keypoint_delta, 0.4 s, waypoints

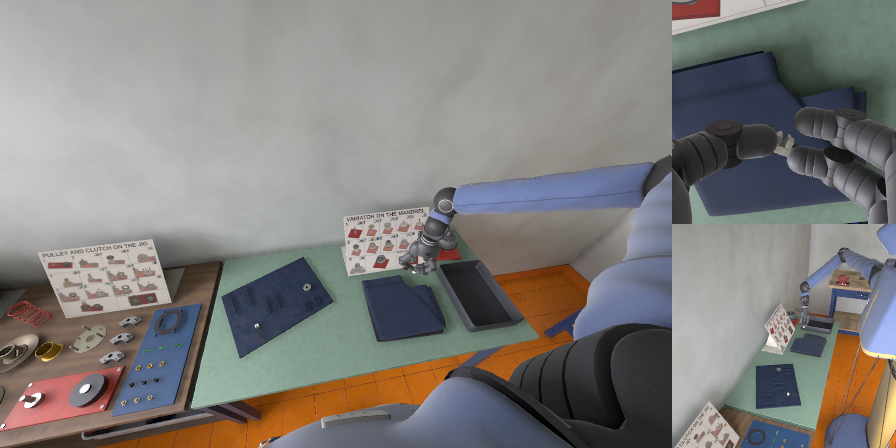R 328 799 553, -6 100 0, 99 6 -11, 9, tips 0 -16 159, 15 17 163, -15 14 161. Base. Camera 1733, 0 69 72, 100 0 0

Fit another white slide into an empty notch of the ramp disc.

R646500554508500503494498488t500502499i500500500m500497498 B500500500
